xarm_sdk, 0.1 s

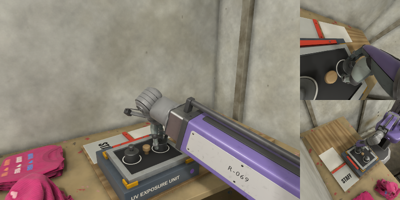R 599 3 115, 0 0 -100, 50 -86 0, 46, tips 17 14 122, 23 75 123, 6 74 123, -8 28 65, -17 31 56. Base. Camera 24 438 531, 78 -54 -33, -58 -81 -4
arm.set_servo_cartesian([599.2, 3.0, 114.9, -179.9, 0.3, 30.2])
arm.set_gripper_position(419)
arm.move_thumb(16.7, 13.7, 122.4)
arm.move_index(23.5, 74.7, 123.2)
arm.move_middle(5.7, 74.4, 122.7)
arm.move_ring(-7.9, 28.3, 64.5)
arm.move_little(-16.6, 30.7, 55.9)
base.move(0.0, 0.0, 0.0)

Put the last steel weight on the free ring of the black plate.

arm.set_servo_cartesian([598.8, 3.3, 119.3, -180.0, 0.3, 30.2])
arm.set_gripper_position(431)
arm.move_thumb(16.6, 13.7, 122.3)
arm.move_index(23.5, 75.6, 123.2)
arm.move_middle(5.7, 74.6, 122.7)
arm.move_ring(-8.2, 28.4, 63.7)
arm.move_little(-16.1, 30.5, 57.4)
